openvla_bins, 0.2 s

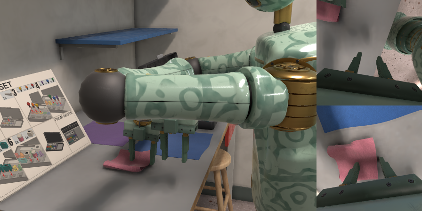R -49 163 1059, -5 95 30, 95 14 -29, 55. L 42 130 889, 0 96 27, 95 8 -31, 42. Base. Camera 469, -1 -96 -27

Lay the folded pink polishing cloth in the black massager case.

128 135 130 128 128 128 128 128 128 128 128 128 128 97 128 128 128
